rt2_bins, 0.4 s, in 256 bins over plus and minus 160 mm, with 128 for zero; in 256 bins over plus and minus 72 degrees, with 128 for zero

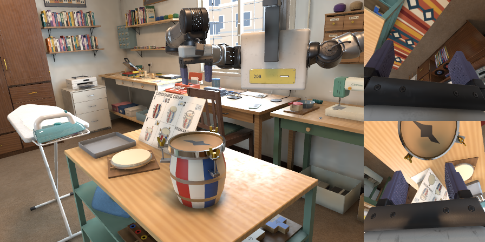R 649 -143 414, 0 0 -100, 66 -75 0, 65. L 292 427 374, 0 0 -100, 0 100 0, 94. Base. Camera 1433 201 536, -85 -44 -29, -44 89 -7

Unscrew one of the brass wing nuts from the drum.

0 143 95 108 128 128 60 95 128 128 128 128 128 128 0 128 128 128
